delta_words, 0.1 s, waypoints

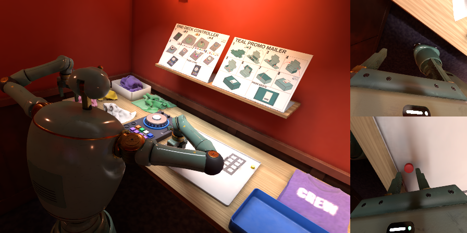R 85 763 922, -1 100 1, 69 0 73, 37. L -574 627 1225, -1 100 0, 91 1 -42, 110. Base. Camera 826, 5 49 87, 99 -11 0

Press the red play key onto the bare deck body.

R right 2 down 9 near 1 tipaway 0 L right 0 tipaway 0 B500500499
